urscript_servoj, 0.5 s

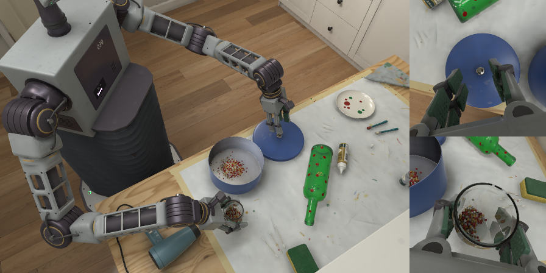R joints 9 34 -5 112 -133 68 -13, 628 -270 69, 62 36 -70, 51 -86 1, 63. L joints 55 22 -47 83 -137 91 22, 710 106 100, 32 -10 -94, -31 -95 -1, 50. Torso joints 258. Camera 658 -592 1018, -18 52 -83, 96 27 -4
servoj([0.1503, 0.5897, -0.0952, 1.9556, -2.3163, 1.1928, -0.2247]) # right
rq_move(111) # right
servoj([0.9531, 0.3779, -0.8166, 1.4446, -2.3853, 1.5897, 0.3859]) # left
rq_move(140) # left
set_torso([0.258])

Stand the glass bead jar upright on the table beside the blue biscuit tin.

servoj([0.1166, 0.5731, -0.1011, 1.9285, -2.3356, 1.1436, -0.2449]) # right
rq_move(131) # right
servoj([0.9492, 0.3731, -0.8222, 1.4327, -2.3903, 1.5779, 0.3840]) # left
